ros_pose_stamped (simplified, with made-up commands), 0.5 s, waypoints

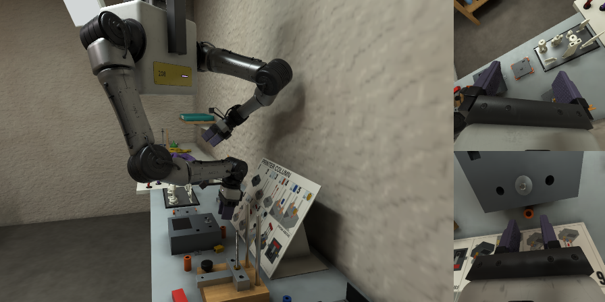R 259 51 91, -15 -14 -98, -68 73 0, 38. L 57 278 322, -65 -40 -64, -20 91 -37, 94. Camera 725 -807 505, -46 87 -18, 88 47 0
right_pose: {position: {x: 0.2589, y: 0.0510, z: 0.0911}, orientation: {x: 0.365, y: -0.925, z: 0.038, w: 0.096}}
right_gripper: {position: 0.0383}
left_pose: {position: {x: 0.0569, y: 0.2776, z: 0.3223}, orientation: {x: 0.023, y: -0.906, z: 0.212, w: 0.365}}
left_gripper: {position: 0.0940}

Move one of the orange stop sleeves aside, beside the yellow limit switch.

right_pose: {position: {x: 0.2594, y: 0.0488, z: 0.0262}, orientation: {x: 0.369, y: -0.923, z: 0.037, w: 0.100}}
